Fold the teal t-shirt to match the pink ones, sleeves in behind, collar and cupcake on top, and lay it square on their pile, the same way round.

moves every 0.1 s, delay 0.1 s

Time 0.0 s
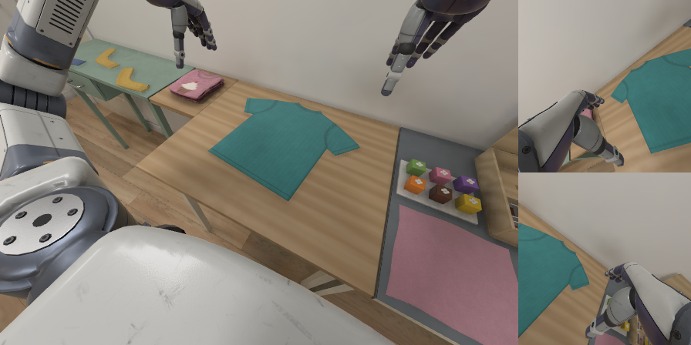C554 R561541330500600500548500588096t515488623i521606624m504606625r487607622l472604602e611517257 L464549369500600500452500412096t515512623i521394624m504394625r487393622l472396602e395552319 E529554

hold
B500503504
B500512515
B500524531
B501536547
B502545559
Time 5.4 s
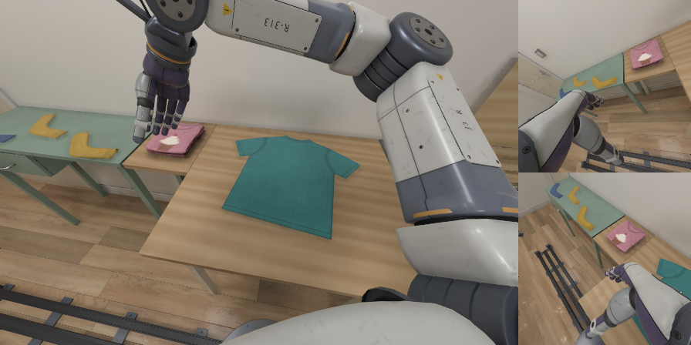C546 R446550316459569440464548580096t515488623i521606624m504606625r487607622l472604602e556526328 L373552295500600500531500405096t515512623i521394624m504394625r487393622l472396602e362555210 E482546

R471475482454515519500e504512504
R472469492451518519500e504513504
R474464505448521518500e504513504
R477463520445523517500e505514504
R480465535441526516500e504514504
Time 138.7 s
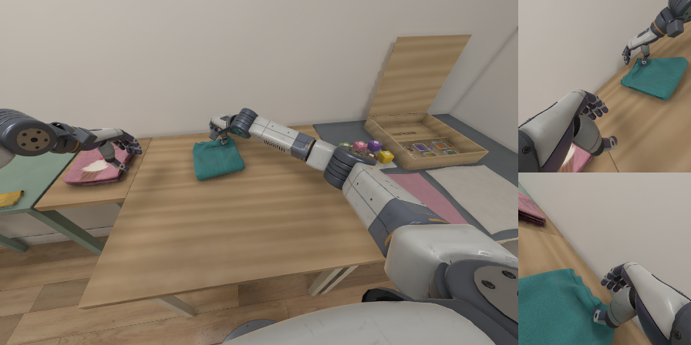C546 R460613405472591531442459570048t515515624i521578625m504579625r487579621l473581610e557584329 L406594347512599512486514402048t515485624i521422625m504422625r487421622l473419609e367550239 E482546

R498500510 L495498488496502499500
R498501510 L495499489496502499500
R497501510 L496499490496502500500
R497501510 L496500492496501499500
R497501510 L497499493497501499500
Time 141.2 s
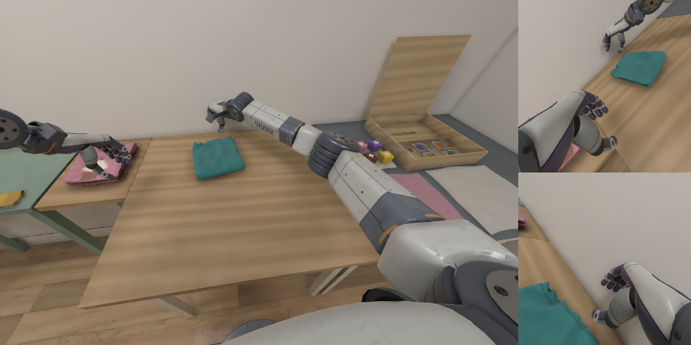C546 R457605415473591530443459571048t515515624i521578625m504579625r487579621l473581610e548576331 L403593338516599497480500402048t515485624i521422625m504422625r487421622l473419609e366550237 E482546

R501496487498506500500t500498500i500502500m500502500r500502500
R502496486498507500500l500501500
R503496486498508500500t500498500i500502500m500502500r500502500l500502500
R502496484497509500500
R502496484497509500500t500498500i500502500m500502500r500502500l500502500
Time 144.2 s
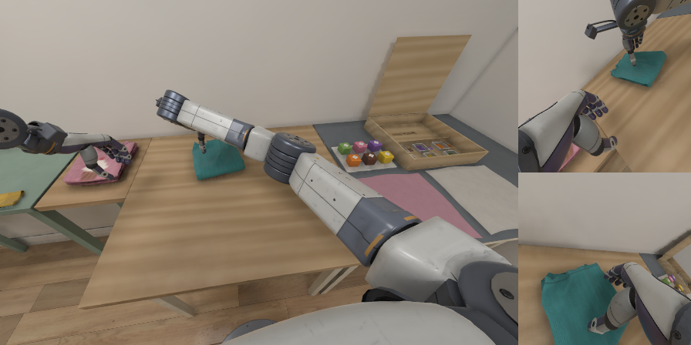C546 R460607385500600506562495579087t515496624i521598625m503598625r487598621l473595607e517569324 L403593338516599497480500402048t515485624i521422625m504422625r487421622l473419609e366550237 E482546

R499505500497509500500i500501500l499505498e483489494
R499504500498508500500e484491494
R499504500498507499500e485492492
R500502500
R500501500499502500500
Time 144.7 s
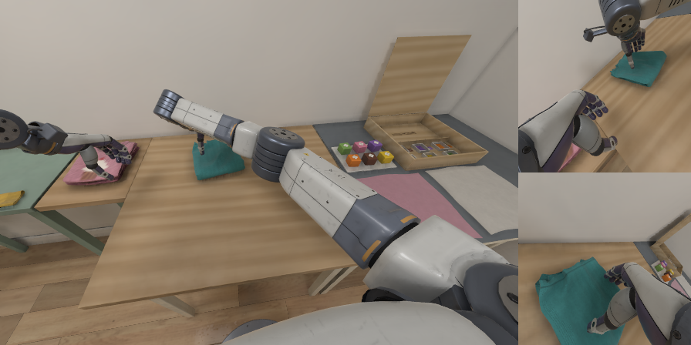C546 R459610385501600501572498569089t515495624i521599625m503599625r487599621l472599605e510565320 L403593338516599497480500402048t515485624i521422625m504422625r487421622l473419609e366550237 E482546

hold
hold
hold
R500502500 L500500500
R500505500
R500509500
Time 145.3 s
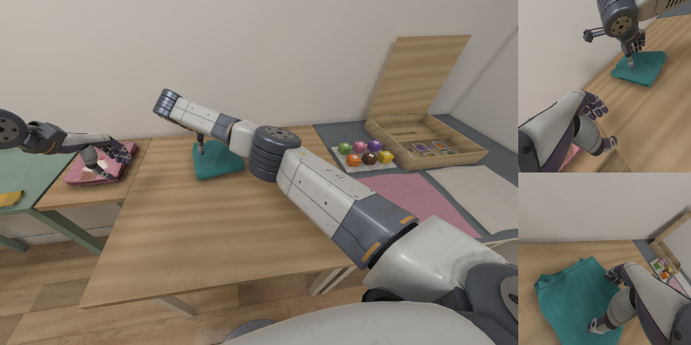C546 R459610385501600501573499568089t515495624i521599625m503599625r487599621l472600605e509565320 L403593338516599497480500402048t515485624i521422625m504422625r487421622l473419609e366550237 E482546

R500511500501500500500
R500511500
R500512500
R500511500
R500511500
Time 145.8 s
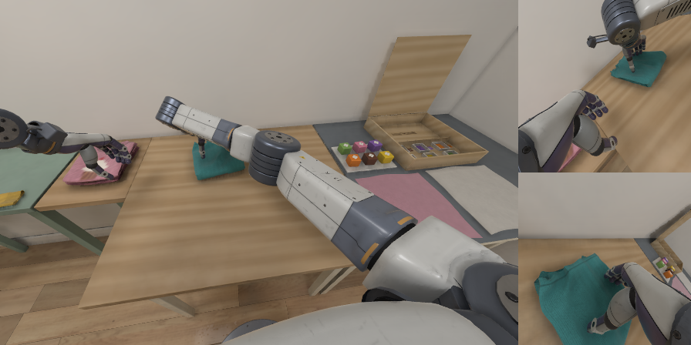C546 R459615385501600501573498568089t515495624i521599625m503599625r487599621l472600605e509569320 L403593338516599497480500402048t515485624i521422625m504422625r487421622l473419609e366550237 E482546

R500508500500499500500
R500505500
R500502500
R500502500
R500503500
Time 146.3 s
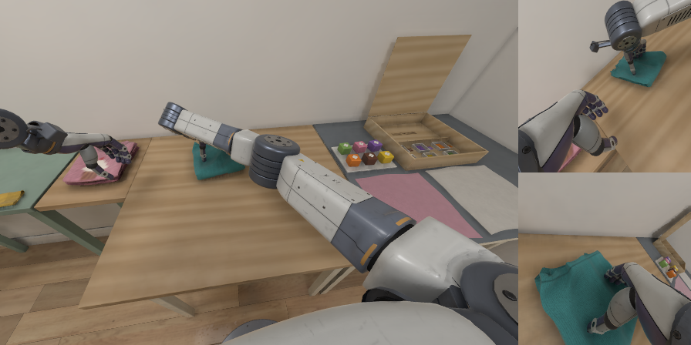C546 R459618385501600501572498569089t515495624i521599625m503599625r487599621l472600605e510570320 L403593338516599497480500402048t515485624i521422625m504422625r487421622l473419609e366550237 E482546

hold
R500502500
R500502500
R500503500
hold
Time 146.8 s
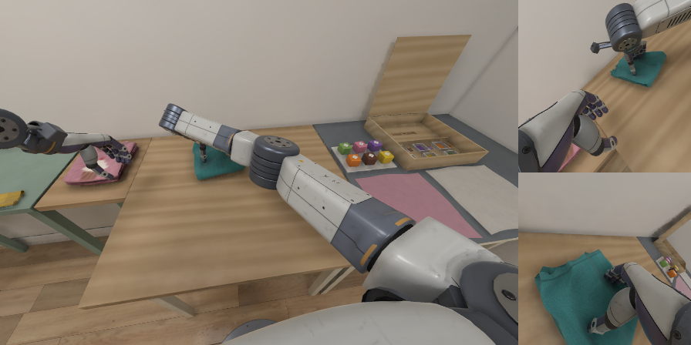C546 R459619385501600501572498569089t515494624i521599625m503599625r487599621l472600605e509570320 L403593338516599497480500402048t515485624i521422625m504422625r487421622l473419609e366550237 E482546

R500502499500499500500m501501500
R500502498500496500500
R501502497500493500500
R502501496500491500500
R502501495500490500500
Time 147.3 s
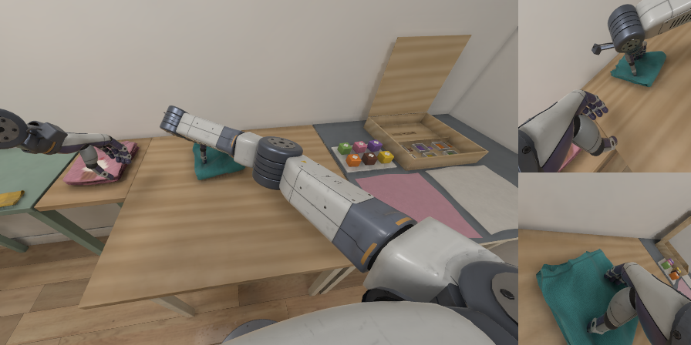C546 R459620384501600502568498573090t515495624i521599625m504600625r487599621l472600605e514573322 L403593338516599497480500402048t515485624i521422625m504422625r487421622l473419609e366550237 E482546

R501502495500490500500
R501502495500489500500
R502502494500489500500
R502502494500488500500t499499500
R502502493499488500500
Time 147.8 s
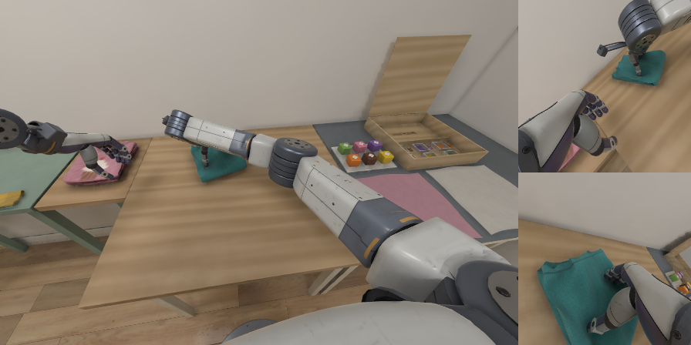C546 R460620381501600502554497584090t516495624i521599625m504600625r487599621l472600605e524576326 L403593338516599497480500402048t515485624i521422625m504422625r487421622l473419609e366550237 E482546

R502502493499487500500m500499501
R502502493500487500500
R502502493500486500500
R502502493499486500500
R502502492499485500500m500499500
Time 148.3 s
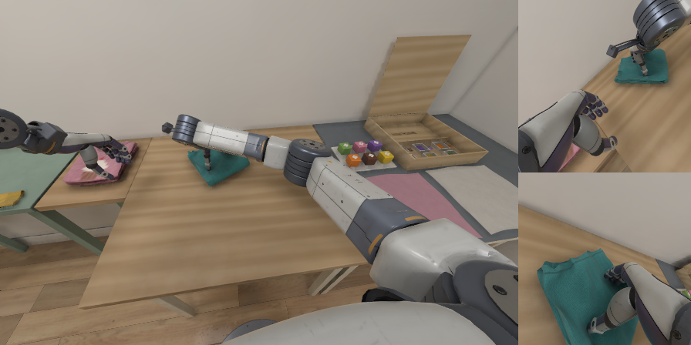C546 R461620378501600503534497594090t515494624i521599625m504600626r487599621l472600605e533578328 L403593338516599497480501402048t515485624i521422625m504422625r487421622l473419609e366550237 E482546

R502502492500485500500
R502503492500484500500t499500500
R502503492499484500500
R502502492499484500500
R502502491499483500500t498500500m500499500
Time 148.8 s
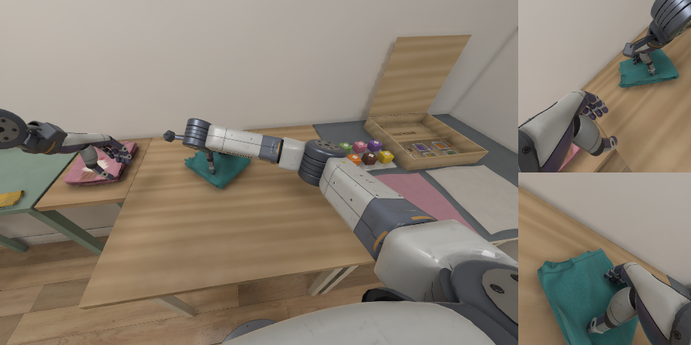C546 R462620374500600502508498600090t515495625i521599625m504600626r487599621l472600605e542580329 L403593338516599497480501402048t515485624i521422625m504422625r487421622l473419609e366550237 E482546

R502503493500487500500
R501503496500493500500
hold
Rt499499500
hold
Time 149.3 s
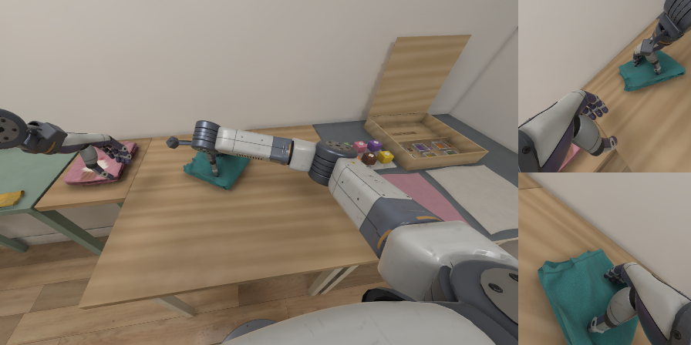C546 R463620372500600503493497600090t515495625i521599625m504599625r487599621l472600605e546580330 L403593338516599497480500402048t515485624i521422625m504422625r487421622l473419609e366550237 E482546

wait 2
Ri501499500
Rt500501501i500498501r500495500l500495502
R501502499499498500500t500506501i500496501m500498500
R501502498499496500500t501508501i500495501m500497500
R501502497498493500500t500511502i500493501m500496500r500498500
R501502496499491500500t500510501
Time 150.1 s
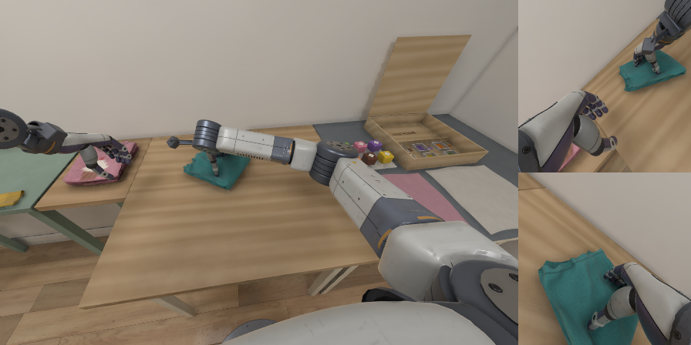C546 R463620371500600502490498599082t516500626i521596626m504598625r487595621l472595607e548580330 L403593338516599497480501402048t515485624i521422625m504422625r487421622l473419609e366550237 E482546

R502502496500490500500t499506500
R502503495500490500500t499501500i500499500r500499500
R502502495499489500500t499496499i500501499l500499501
R502502494499488500500t499494499m501500500r500498500
R502502494500487500500t499494498i500501499
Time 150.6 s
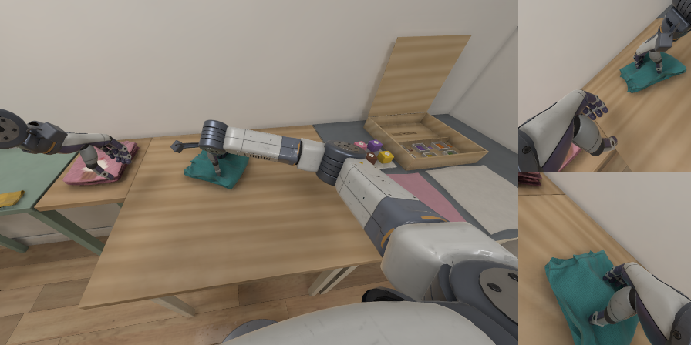C546 R464620369500600501473499596076t516504626i521594626m504596625r487593621l472595607e554581330 L403593338516599497480501402048t515485624i521422625m504422625r487421622l473419609e366550237 E482546

R502502493500487501500
R502501493500486501500t499497499m500499500r500499500l500499500
R502501493499486500500i500499500m500498500r500498500l500498501
R502501493499485500500
R502502493500485500500r500498500
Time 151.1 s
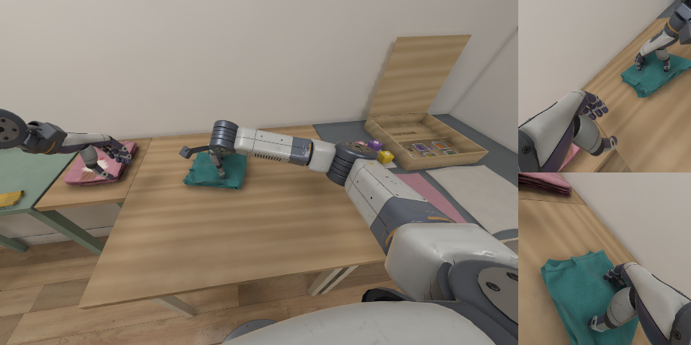C546 R465620366499600501452499587081t515499625i521594625m504596625r487591621l472592608e560581330 L403593338516599497480500402048t515485624i521422625m504422625r487421622l473419609e366550237 E482546

R502502492500485500500
R502501492499484500500
R502501492499483500500
R503502492500483501500
R503502491500483501500
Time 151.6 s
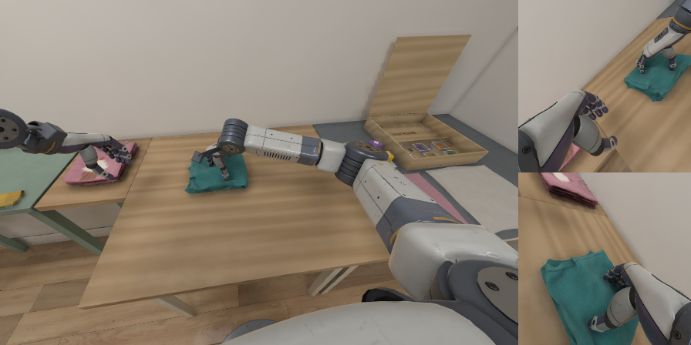C546 R466620361499600501428499569081t515499625i521594625m504595625r487590621l472592608e566581329 L403593338516599497480500402048t515485624i521422625m504422625r487421622l473419609e366550237 E482546

R503502491500483500500
R502501492499483500500
R502501492499483500500
R502501492499483500500
R502501491500482500500
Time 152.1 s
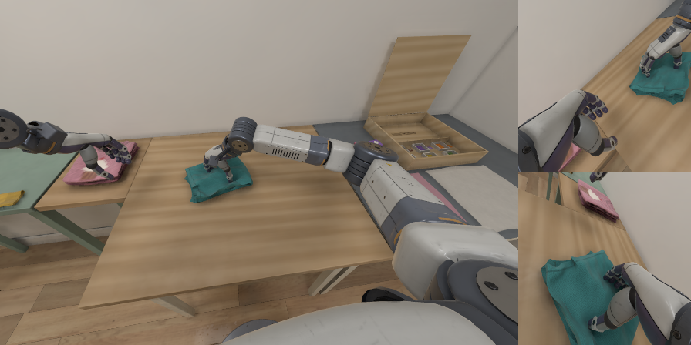C546 R467620357498600500411498546081t515499625i521594625m504595625r487590621l472592608e570581328 L403593338516599497480500402048t515485624i521422625m504422625r487421622l473419609e366550237 E482546

R503501492500482500500
R503501492500483500500
R503501492499483500500
R502502492499483500500
R502501492500483500500
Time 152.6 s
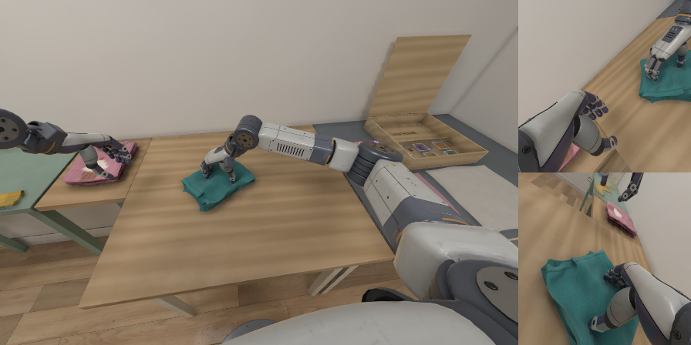C546 R468620353498600500402498521081t515499625i521594625m504595625r487590621l472592608e571581328 L403593338516599497480500402048t515485624i521422625m504422625r487421622l473419609e366550237 E482546

R502501491500483500500
R503501492500484500500
R502502493499485500500
R502502493499485500500
R502501492499484500500
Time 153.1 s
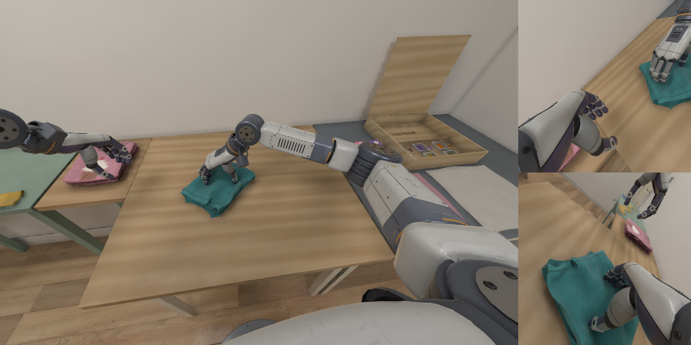C546 R469620349498600499400498493080t515499625i521594625m504595625r487590621l472592608e571582328 L403593338516599497480500402048t515485624i521422625m504422625r487421622l473419609e366550237 E482546

R502501493500485500500
R501502495500485500500
R501502498500486499500
R500502500500487499500
R500501500500488500500
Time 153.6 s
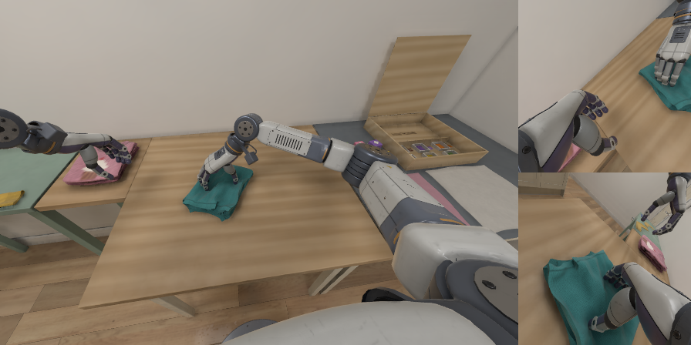C546 R470620347498600499405498469081t515499625i521594625m504595625r487590621l472592608e567582329 L403593338516599497480500402048t515485624i521422625m504422625r487421622l473419609e366550237 E482546

R500501500499488500500
R500501501499489500500l500499500
R500502501500489500500
R500502501500490500500
R500501500500491499500
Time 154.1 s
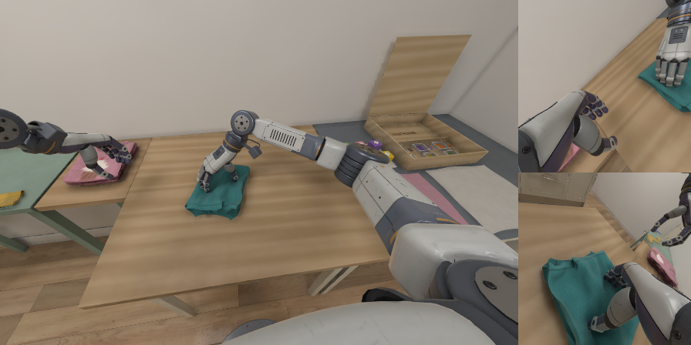C546 R470620347498600499413497451081t516498625i521594625m504595625r487590621l472590609e563582329 L403593338516599497480500402048t515485624i521422625m504422625r487421622l473419609e366550237 E482546

R500501500500493499500
hold
hold
hold
hold
hold
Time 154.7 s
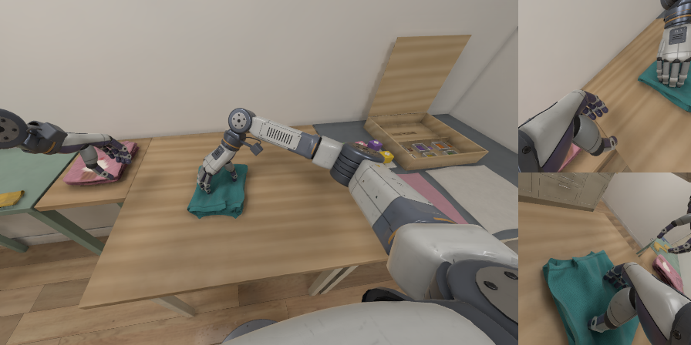C546 R470620346498600499417498445081t516498625i521594625m504595625r487590621l472591608e562582329 L403593338516599497480500402048t515485624i521422625m504422625r487421622l473419609e366550237 E482546

R499501501500499500500
R500501501500497500500t499499500i500501500m500501500r500502500l500502500
R500501501500495500500t499498500i500503500m500502500r500506500l500505498
R500501501500494499500t499496500i500505500m500505500r500509500l500508497
R499501501500494499500i500505500r500509500l500507497
R499501500500494499500t499495499i500505500m500505500r500506500l500505498
